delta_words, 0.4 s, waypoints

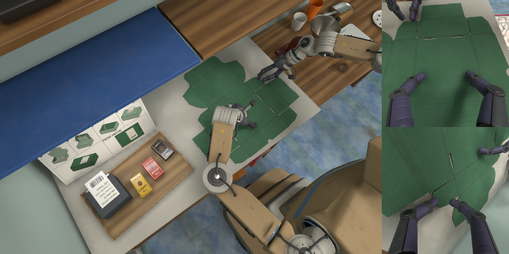R 329 994 649, -60 79 -12, -77 -61 -17, 22, tips 0 -23 148, 0 16 146. L 250 1006 465, 50 78 37, 59 1 -81, 81, tips 0 49 146, 0 -48 146. Base. Camera 1874, 0 93 38, 100 0 0

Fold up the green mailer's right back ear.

R left 15 up 25 near 15 tipnear 1 close 10t500511498i500500500 L right 2 down 10 near 2 tipnear 1 close 17t500492500i500506501 B500500500
